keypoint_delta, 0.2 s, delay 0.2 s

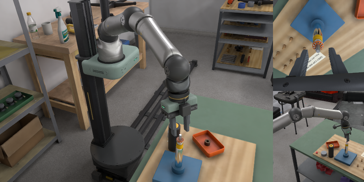R 121 563 611, 7 99 -15, 91 0 40, 39. Base. Camera 801, -3 54 84, 100 5 0

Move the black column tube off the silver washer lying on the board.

R502498576474500490522501511
